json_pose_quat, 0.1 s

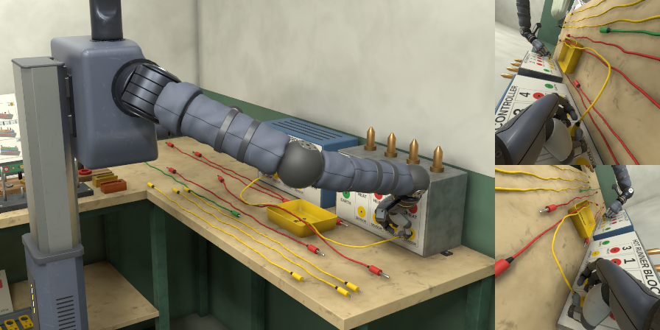R 650 -345 902, 45 1 -89, -9 100 -3, 7, tips 17 31 107, 18 63 108, 6 44 74, -10 40 66, -21 39 60. L 619 232 899, 46 1 -89, 2 100 3, 8, tips 17 -31 106, 18 -64 108, 6 -43 74, -10 -40 67, -21 -39 63. Base. Camera -402 -1475 1542, 46 84 -29, 87 -49 0
{"right": {"position": [0.650, -0.345, 0.902], "rotation": [0.232, -0.046, 0.972, -0.004], "gripper": 0.007, "thumb": [0.017, 0.031, 0.107], "index": [0.018, 0.063, 0.108], "middle": [0.006, 0.044, 0.074], "ring": [-0.010, 0.040, 0.066], "little": [-0.021, 0.039, 0.060]}, "left": {"position": [0.619, 0.232, 0.899], "rotation": [0.234, 0.014, 0.972, 0.011], "gripper": 0.008, "thumb": [0.017, -0.031, 0.106], "index": [0.018, -0.064, 0.108], "middle": [0.006, -0.043, 0.074], "ring": [-0.010, -0.040, 0.067], "little": [-0.021, -0.039, 0.063]}, "base": [0.000, 0.000, 0.000]}

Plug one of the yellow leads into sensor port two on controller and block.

{"right": {"position": [0.630, -0.327, 0.915], "rotation": [0.269, -0.014, 0.963, -0.035], "gripper": 0.008, "thumb": [0.018, 0.030, 0.106], "ring": [-0.010, 0.041, 0.066], "little": [-0.021, 0.039, 0.059]}, "left": {"position": [0.600, 0.251, 0.914], "rotation": [0.255, -0.038, 0.966, 0.023], "middle": [0.006, -0.044, 0.074], "ring": [-0.010, -0.040, 0.066], "little": [-0.020, -0.039, 0.062]}}
